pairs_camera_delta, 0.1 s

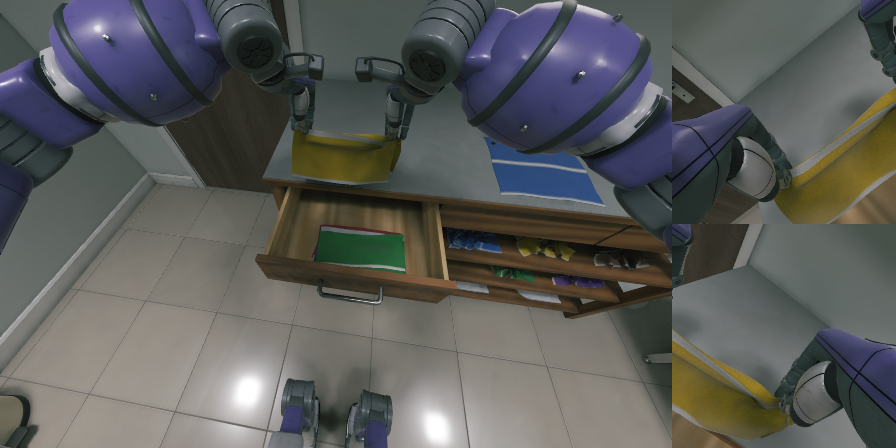R 110 -181 455, 0 54 84, 10 -84 54, 0, tips 10 47 121, 18 55 125, 4 57 126, -13 50 122. L -63 -197 465, 0 55 84, -23 81 -53, 0, tips 14 -48 121, 17 -59 126, 4 -57 125, -13 -51 122. Base. Head 8 56. Camera 1225, 0 -56 -83

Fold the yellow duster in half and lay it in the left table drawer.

R: position x=+4 y=+27 z=-15 rotation rx=-0.4 ry=+0.0 rz=+0.0 thumb thumb_x=+9 thumb_y=+23 thumb_z=-12 index index_x=+2 index_y=-18 index_z=-8 middle middle_x=+1 middle_y=-10 middle_z=-5 ring ring_x=+0 ring_y=+0 ring_z=+0 | L: position x=+4 y=+26 z=-14 rotation rx=-0.3 ry=+0.0 rz=+0.0 thumb thumb_x=+6 thumb_y=-22 thumb_z=-12 index index_x=+2 index_y=+22 index_z=-9 middle middle_x=+1 middle_y=+9 middle_z=-5 ring ring_x=+0 ring_y=-1 ring_z=+0 | head pan=-0.1 tilt=-0.1
